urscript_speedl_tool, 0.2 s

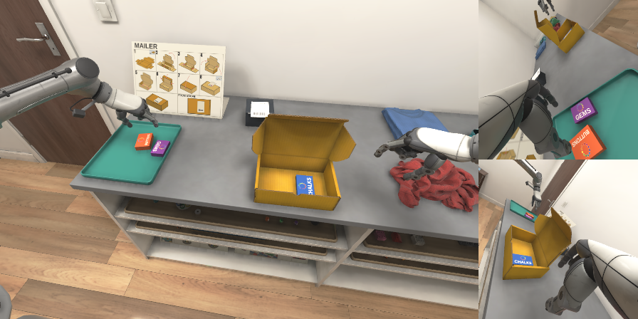R 394 408 375, -16 95 25, -67 -29 68, 46, tips 12 8 134, 16 93 136, 7 47 80, -11 43 72. L -345 471 626, -2 95 31, -100 0 -9, 50, tips 11 -5 134, 16 -97 135, 7 -47 80, -11 -44 71. Base. Head 9 46. Camera 590, 0 72 69, 100 0 0

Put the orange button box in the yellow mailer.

speedl(in_tool([0.000, 0.000, 0.000, 0.00, 0.00, 0.00]), a=5) # right
rq_move(143) # right
set_thumb([0.000, 0.000, 0.000]) # right
set_index([0.000, 0.000, 0.000]) # right
set_middle([0.000, 0.000, 0.000]) # right
set_ring([0.000, 0.000, 0.000]) # right
speedl(in_tool([-0.092, 0.144, 0.078, -0.02, -0.01, -0.08]), a=5) # left
rq_move(130) # left
set_thumb([0.000, 0.000, 0.000]) # left
set_index([0.000, 0.000, 0.000]) # left
set_middle([0.000, 0.000, 0.000]) # left
set_ring([0.000, 0.000, 0.000]) # left
set_base([0.000, 0.000, 0.00])
set_head([0.00, 0.00])
